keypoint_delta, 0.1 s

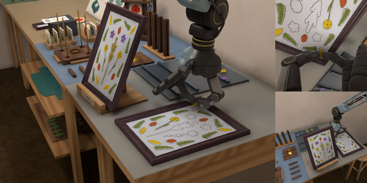R 146 536 1014, -8 100 5, -79 -9 61, 6, tips 0 -17 158, 30 119 162, 0 12 160, -30 115 165. Camera 560, -2 44 90, 100 4 0

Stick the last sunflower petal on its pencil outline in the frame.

R501509499493500508500500502t500501500i500502498m500500500r500505495
